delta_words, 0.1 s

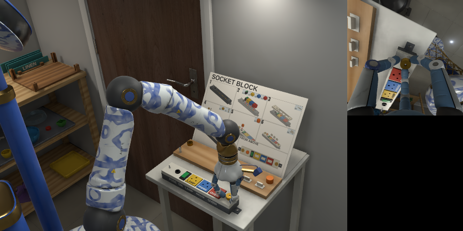R 100 878 907, 2 100 0, -76 2 -65, 27, tips 0 -21 146, 19 11 146, -19 10 147. Base. Camera 934, -5 52 85, 100 10 0

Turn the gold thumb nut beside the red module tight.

R right 0 ccw 1 open 4t500498500i501500500m498501500 B500500500
